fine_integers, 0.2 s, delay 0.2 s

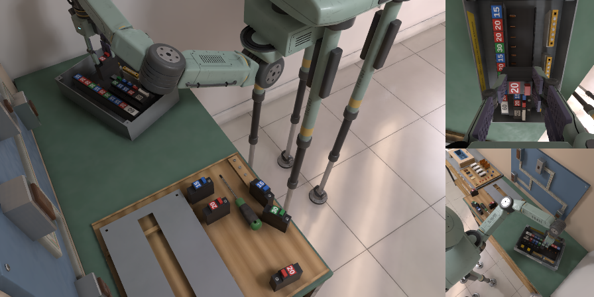R 617 -321 179, 0 0 -100, -94 -33 -1, 39. Base. Camera 792 679 923, -32 -51 -80, -84 54 -1
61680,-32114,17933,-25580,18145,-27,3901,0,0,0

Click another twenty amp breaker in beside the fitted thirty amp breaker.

61664,-31931,15845,-25577,18158,-20,3014,1,-2,0
